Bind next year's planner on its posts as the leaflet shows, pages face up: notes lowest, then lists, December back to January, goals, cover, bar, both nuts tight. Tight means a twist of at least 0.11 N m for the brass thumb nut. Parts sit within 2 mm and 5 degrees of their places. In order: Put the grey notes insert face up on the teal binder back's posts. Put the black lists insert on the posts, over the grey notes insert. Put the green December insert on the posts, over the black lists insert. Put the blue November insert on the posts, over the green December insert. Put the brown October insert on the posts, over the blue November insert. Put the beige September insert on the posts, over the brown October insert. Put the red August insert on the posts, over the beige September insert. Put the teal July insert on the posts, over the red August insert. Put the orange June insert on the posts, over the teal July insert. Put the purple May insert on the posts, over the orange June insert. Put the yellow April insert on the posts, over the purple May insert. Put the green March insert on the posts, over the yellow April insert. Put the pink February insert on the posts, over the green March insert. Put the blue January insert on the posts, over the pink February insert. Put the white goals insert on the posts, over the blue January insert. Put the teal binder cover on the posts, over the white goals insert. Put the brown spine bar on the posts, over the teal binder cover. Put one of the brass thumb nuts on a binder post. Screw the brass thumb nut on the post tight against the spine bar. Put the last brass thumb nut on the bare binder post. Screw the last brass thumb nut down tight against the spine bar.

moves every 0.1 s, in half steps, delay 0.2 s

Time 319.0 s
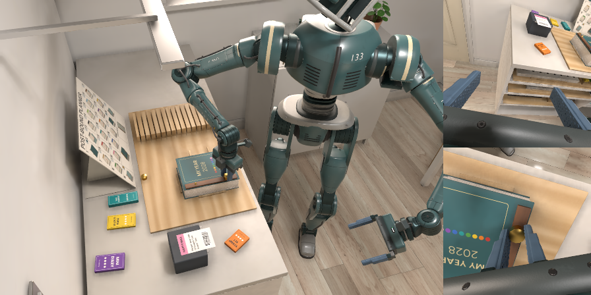C546 R516782482500600500569500427023e477711545 L613765401411546493488492599110e701715464

R500500500500532500500
R502500501500530500500
R502500501500520500500
hold
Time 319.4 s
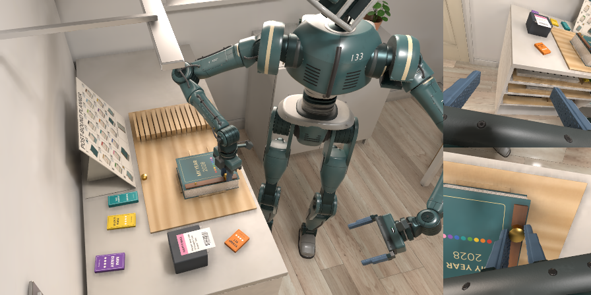C546 R516782482500600500555500417023e478711545 L613765401411546493488492599110e701715464

hold
R501500498500500500514
hold
hold
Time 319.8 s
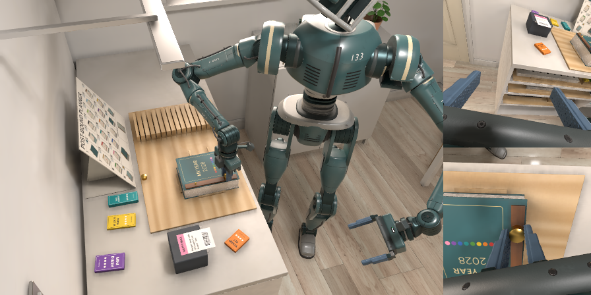C546 R516782482500600500551500414024e478712545 L613765401411546493488492599110e701715464

hold
R499496502
R497478501
R491460501
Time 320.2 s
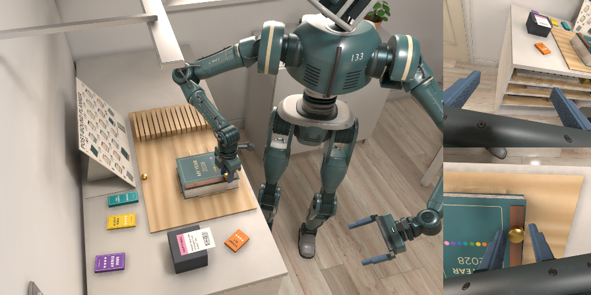C546 R517782482500600500551500414036e478712545 L613765401411546493488492599110e701715464

R464460504
R435472510500502500500
R409486516
R396494517500502500500
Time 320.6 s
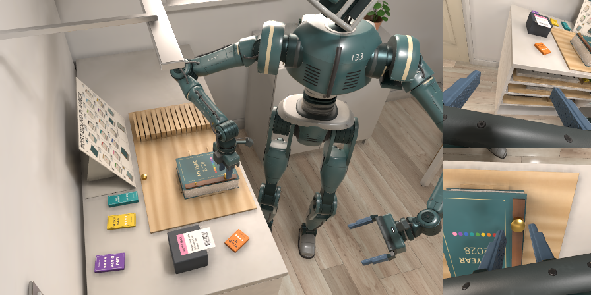C546 R512775483500600500551500414036e474702548 L613765401411546493488492599110e701715464

R390498515500502500500
R392502516500504500500
R396506517
R400510517
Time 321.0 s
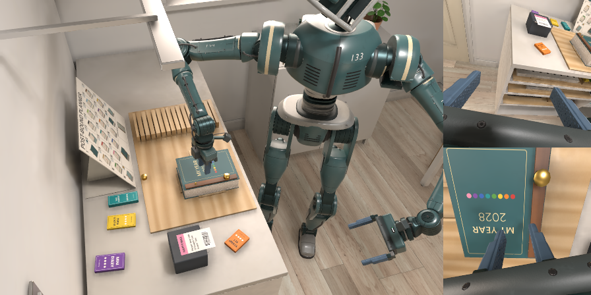C546 R490774486500600500549500413036e471686552 L613765401411546493488492599110e701715464

R405516516500502500500
R410522514
R412526513499502502500
R416528514501502503500
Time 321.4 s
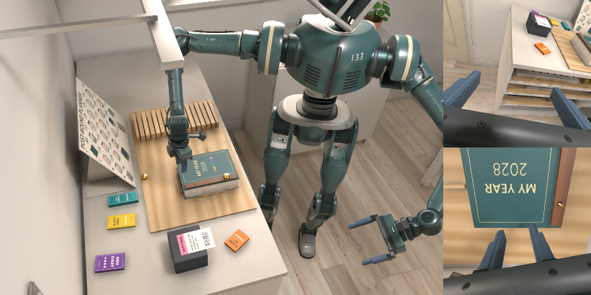C546 R469777490501600500547500412036e471681553 L613765401411546493488492599110e701715464

R416528514
R416528514500502500500
R419528513
R426526511499502502500
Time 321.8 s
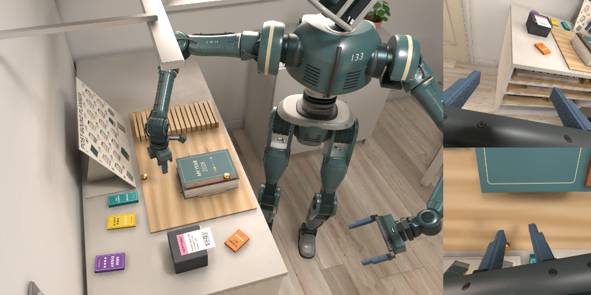C546 R451783492500600500546500411036e472688552 L613765401411546493488492599110e701715464

R446518508
R466510505
R484504503
R493502502
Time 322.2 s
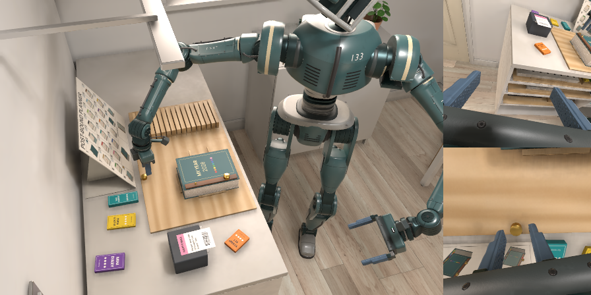C546 R438788494500600500545500411036e473696550 L613765401411546493488492599110e701715464

R498500499500502500500
hold
hold
R500500500
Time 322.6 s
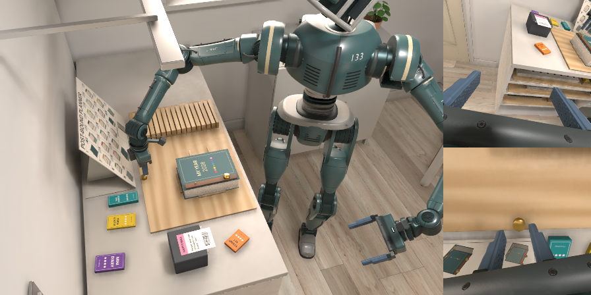C546 R436788495500600500545500411036e473697550 L613765401411546493488492599110e701715464

R500502500
R498510499
R499520497
R499532497
R497538497
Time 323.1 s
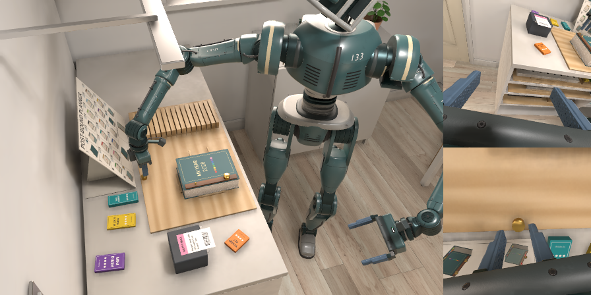C546 R436790494500600500544500410036e473699549 L613765401411546493488492599110e701715464

R499536497
R501528498
R500520500
R500512500
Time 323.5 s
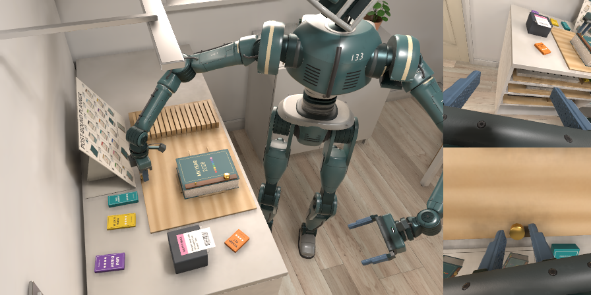C546 R436797494500600500544500410036e475705547 L613765401411546493488492599110e701715464

hold
hold
R500502500500500500464
hold
hold
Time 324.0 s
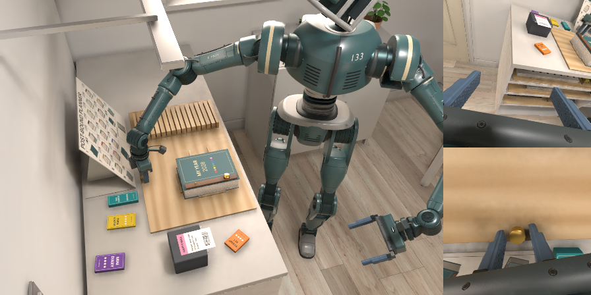C546 R436799494500600500545500410036e475706546 L613765401411546493488492599110e701715464

hold
hold
hold
R504498499502494501500
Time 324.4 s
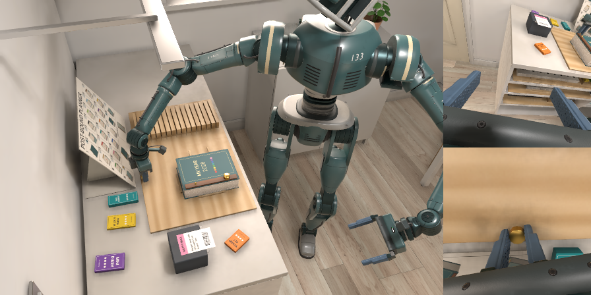C546 R436799494500600500545500410023e476706546 L613765401411546493488492599110e701715464

R510494497502488501500
R517486494500478500500
R522478491500470500500
R528474489500466500500
R530474488501464498500
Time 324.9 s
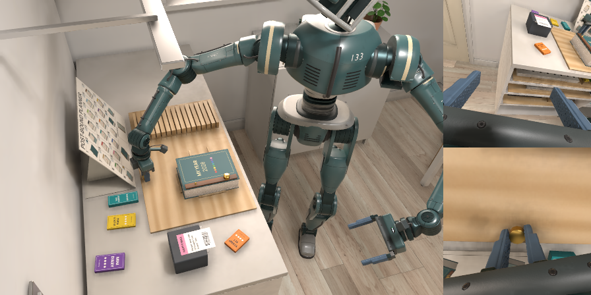C546 R439797493500600500555500416023e475704548 L613765401411546493488492599110e701715464

R532474488501462498500
R532474488500460500500
R532474488500462500500
R530474488501462498500
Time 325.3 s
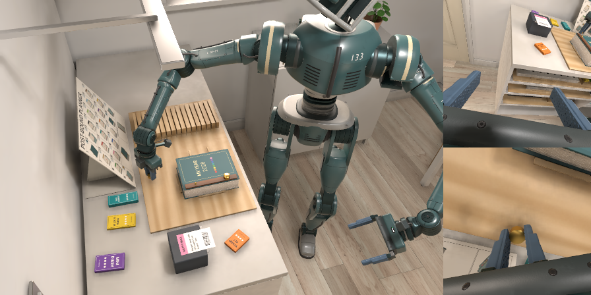C546 R445791490500600500575500434023e473698550 L613765401411546493488492599110e701715464

R530474488501462498500
R532474488500462500500
R532474488500462500500
R530474488500462500500
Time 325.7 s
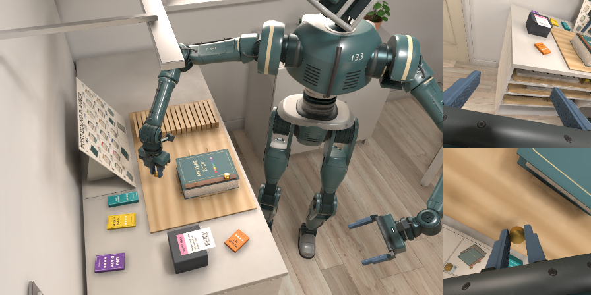C546 R451786488500600500591500458023e472694551 L613765401411546493488492599110e701715464

R530474488500462500500
R530474488500462500500
R532478488501462498500
R531480490501462498500
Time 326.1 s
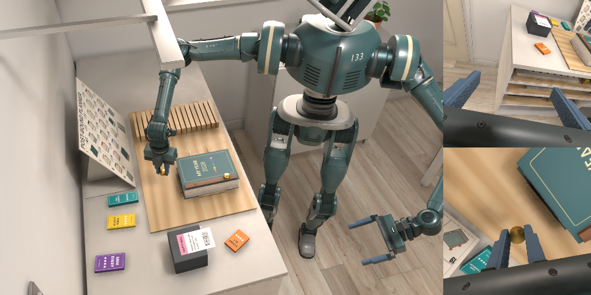C546 R458780486499600500599501484023e472690551 L613765401411546493488492599110e701715464

R529486489500462500500
R530490488500464500500
R532494488500464500500
R532496488500462500500
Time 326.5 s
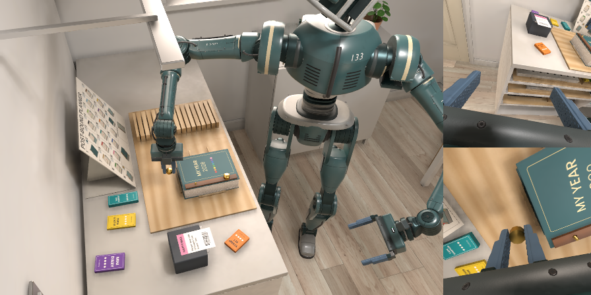C546 R464777483500600500599500512023e472689551 L613765401411546493488492599110e701715464

R532498488500462500500
R532498488501462498500
R530498488503462499500
R530498488502462501500
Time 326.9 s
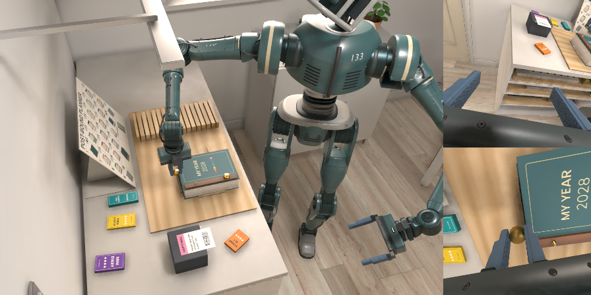C546 R471776481500600500592501539023e472691550 L613765401411546493488492599110e701715464

R530500488500462500500
R531500490500462500500
R531498490500462500500
R532498488500462500500
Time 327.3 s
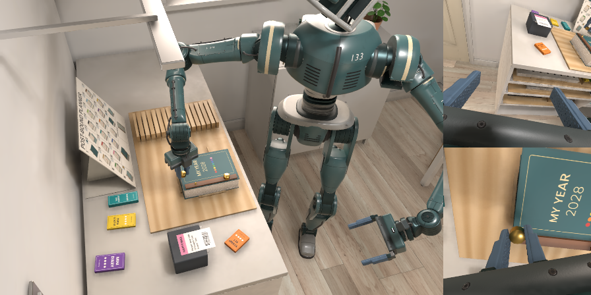C546 R477776478500600500578500563023e472695549 L613765401411546493488492599110e701715464

R532500488500462500500
R531500490500462500500
R529498489500464500500
R526498488500468500500
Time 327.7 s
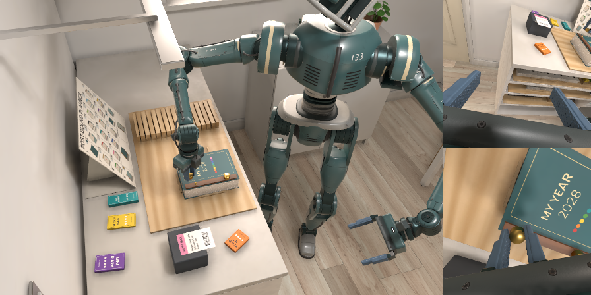C546 R484775476500600500557500582023e473698547 L613765401411546493488492599110e701715464

R520498492500476500500
R512498496500484500500
R507500498
R503500499501498498500
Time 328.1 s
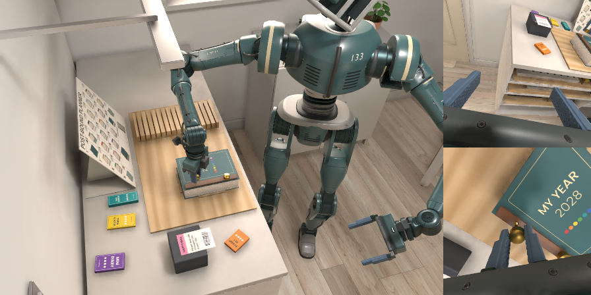C546 R489775474499600500538500592023e474700545 L613765401411546493488492599110e701715464

hold
R500500500500500500500
hold
hold
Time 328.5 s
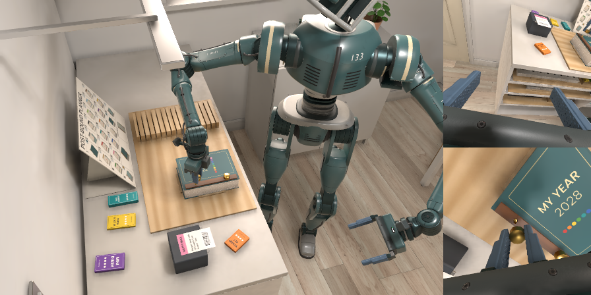C546 R490775474500600500536500593023e474701545 L613765401411546493488492599110e701715464

R496502501
R490506503
R490514503
R493520502
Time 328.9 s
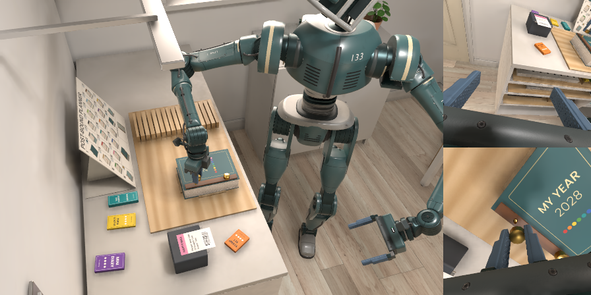C546 R489775474500600500536500593023e474701545 L613765401411546493488492599110e701715464

R496520499
R498514499
hold
R500502500
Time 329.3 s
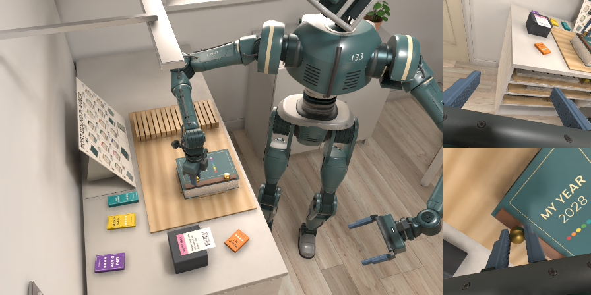C546 R488779474500600500537500593023e474702545 L613765401411546493488492599110e701715464

hold
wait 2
R500504500
R500508500
R500512500
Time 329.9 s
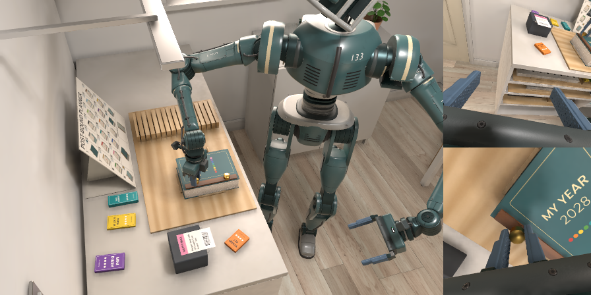C546 R488780474500600500537500593023e474703545 L613765401411546493488492599110e701715464

R500512500e499500496
R500512500
R500500500
hold
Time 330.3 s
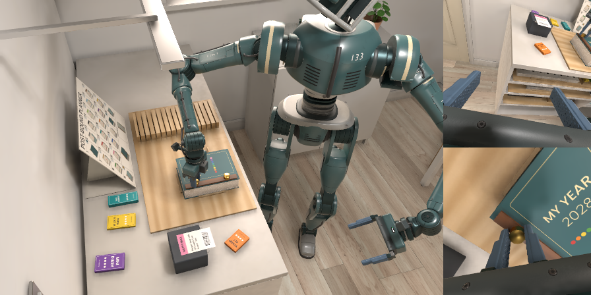C546 R488782474500600500537500593023e474703544 L613765401411546493488492599110e701715464

hold
hold
hold
hold
R502500501500544500500
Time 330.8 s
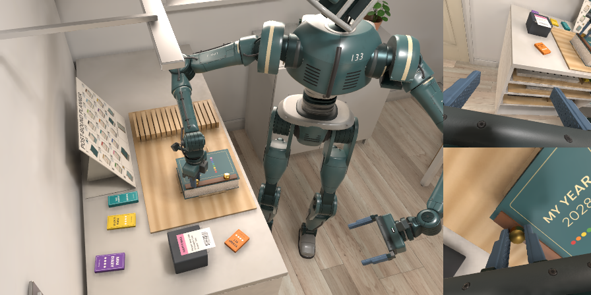C546 R488782474500600500537500593023e474703545 L613765401411546493488492599110e701715464

R502500501500588500500
R502500501498608499500
R502500501498608499500
R501500498498608499500
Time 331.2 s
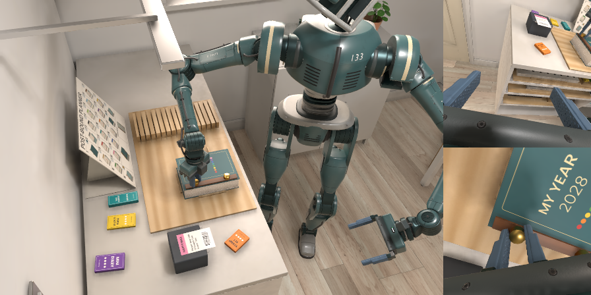C546 R488782474500600500577500564023e474704545 L613765401411546493488492599110e701715464

R501500498499608502500
R501500498497610501500e507518505
R500500500497610501500
R500500500497610501500
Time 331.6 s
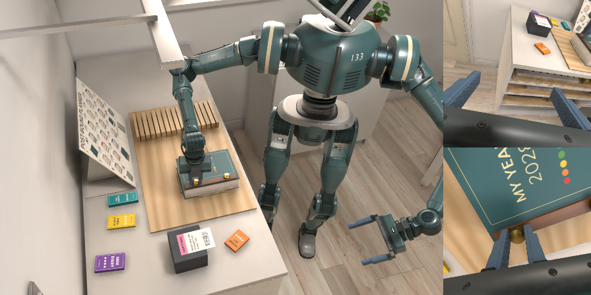C546 R488782474500600500600500491023e475706546 L613765401411546493488492599110e701715464

R500500500498610499500
R498500499497608501500
R498500499497608501500
R498500499498610499500
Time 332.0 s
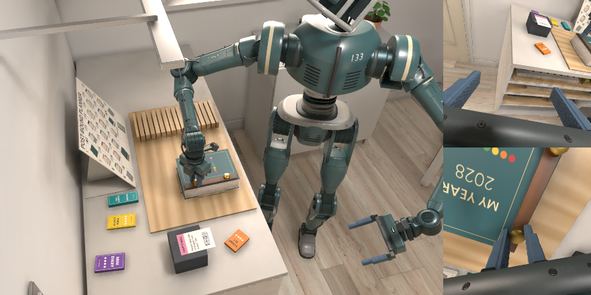C546 R488782474500600500563500423023e477709547 L613765401411546493488492599110e701715464

R498500499498610499500
R498500499498610499500
R498500499497608501500
R498500499497610501500
